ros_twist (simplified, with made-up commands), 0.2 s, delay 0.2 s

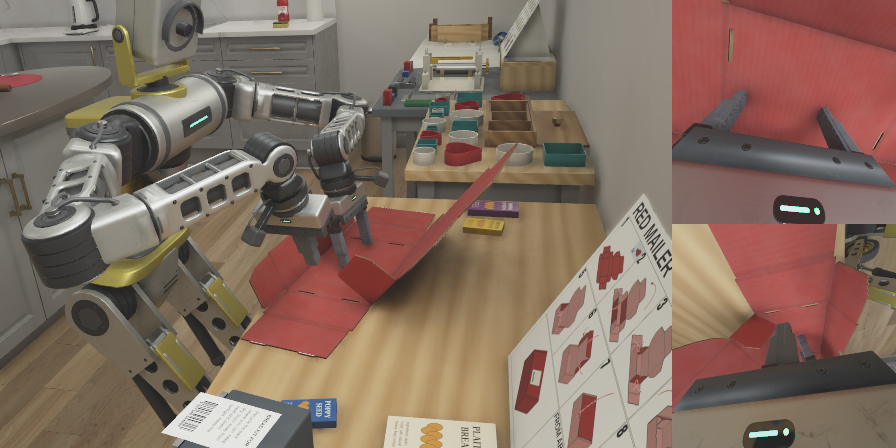R 382 -194 110, 12 38 -92, -99 16 -6, 0. L 399 29 17, 21 -4 -98, -18 -98 0, 99. Base. Camera 677 -1076 570, -25 88 -40, 97 25 -5

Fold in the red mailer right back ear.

right_twist: {linear: {x: -0.225, y: 0.063, z: -0.034}, angular: {x: -0.22, y: 0.37, z: 0.01}}
right_gripper: {position: 0.000}
left_twist: {linear: {x: 0.000, y: 0.000, z: 0.000}, angular: {x: 0.00, y: 0.00, z: 0.00}}
left_gripper: {position: 0.100}
cmd_vel: {linear: {x: 0.000, y: 0.000}, angular: {z: 0.00}}
